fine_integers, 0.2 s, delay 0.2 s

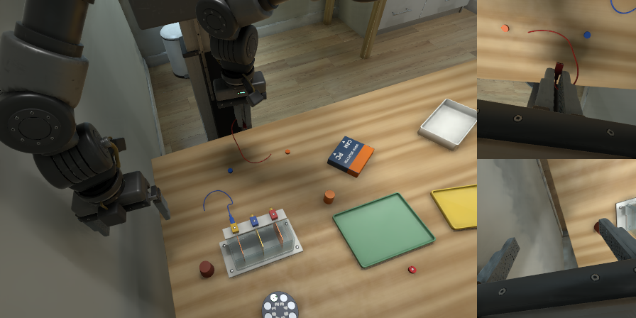R 508 -262 156, 0 0 -100, 0 100 0, 110. L 299 8 143, 0 0 -100, -7 -100 0, 8. Base. Camera 795 -75 637, -61 7 -79, 24 97 -10
50820,-26226,15598,-2,-31414,-9,11000,29918,823,14308,31371,-1112,23,819,0,0,0

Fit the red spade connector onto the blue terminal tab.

50859,-26181,15591,0,-31415,-1,11000,39413,-592,16534,31400,44,2,19,-19,0,0
